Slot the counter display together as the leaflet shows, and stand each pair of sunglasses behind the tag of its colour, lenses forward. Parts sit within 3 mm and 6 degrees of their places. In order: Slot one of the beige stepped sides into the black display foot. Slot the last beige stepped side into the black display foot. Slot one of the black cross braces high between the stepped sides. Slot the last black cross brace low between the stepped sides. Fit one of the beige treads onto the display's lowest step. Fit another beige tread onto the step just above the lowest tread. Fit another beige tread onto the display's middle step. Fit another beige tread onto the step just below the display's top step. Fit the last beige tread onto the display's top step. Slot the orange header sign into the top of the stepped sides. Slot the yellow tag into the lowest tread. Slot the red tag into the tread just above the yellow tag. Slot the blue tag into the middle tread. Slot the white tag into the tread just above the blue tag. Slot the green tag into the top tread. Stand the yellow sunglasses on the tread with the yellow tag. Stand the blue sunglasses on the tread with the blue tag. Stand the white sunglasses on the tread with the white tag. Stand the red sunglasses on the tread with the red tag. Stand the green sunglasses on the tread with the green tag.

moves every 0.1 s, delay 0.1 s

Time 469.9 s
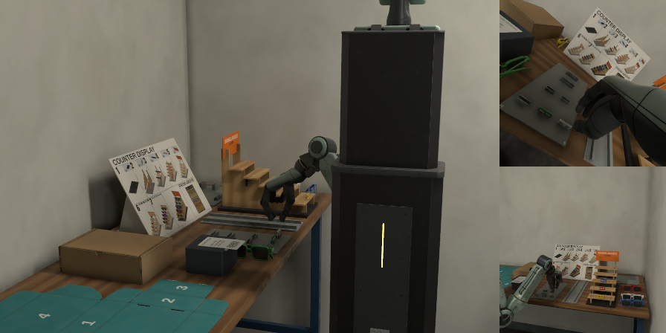C513 R519651736493600503406492532014t519539648i531573650m508572649r487548579e593650676

R501511493
hold
hold
hold
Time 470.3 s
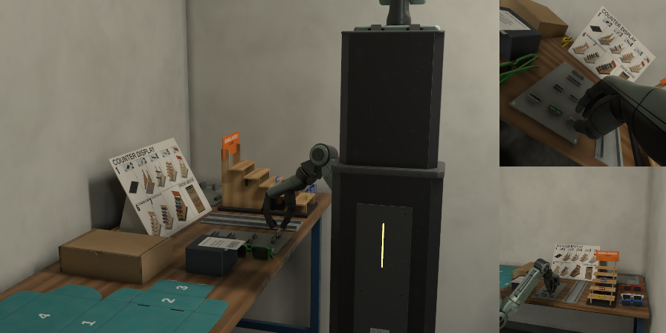C513 R519654735493600502406492532014t519539648i531573650m508572649r487548579e595650673

hold
R500505500
R500511500
R500513500
R500511501500500499500
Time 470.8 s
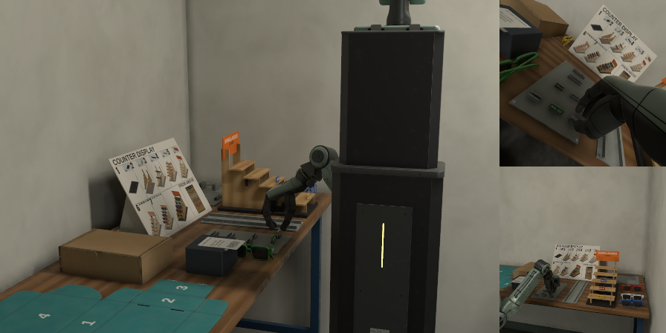C513 R519657735493600502406493532014t519539648i531573650m508572649r487548579e597650671

R500506501
hold
hold
Rt500501500i500498500m500499500
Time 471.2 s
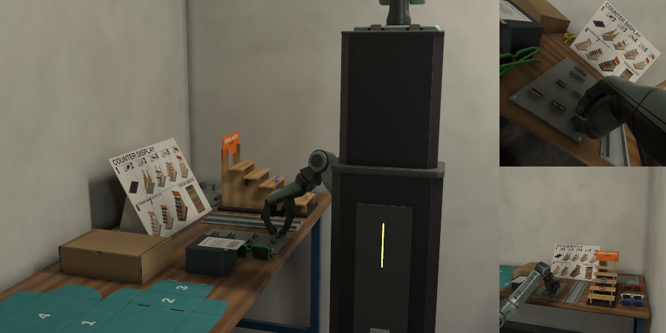C513 R519659735494600502405493532014t519539648i531573650m508572649r487548579e597650671

Rt500504500i500495500m500496500
hold
Rt500504500i500495500m500495500
Rt500504500i500495500m500495500
Rt500504500i500495500m500495500
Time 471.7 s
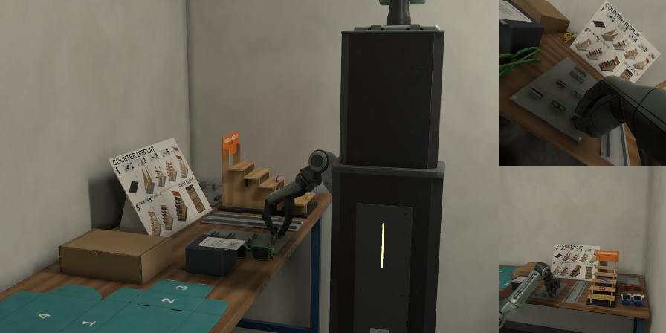C513 R519659735494600502405493532005t519543649i531567650m508568650r487548579e597650671

Rt500499500i500495500m500495500
Rt501506498i499497499m499498499
Rr500500498
Rt501510497i499497498m500498498r500500497
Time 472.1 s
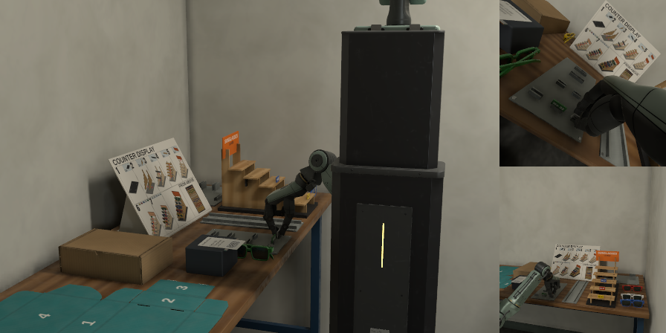C513 R519659735494600502405493532000t519544648i531563650m508564650r487548579e597650671

Rt501510498i499496499m500497499r500500497
Ri499495498m500496498r500501497
Rt501510497m499495498r500501497
R500499500t501511497i498494498
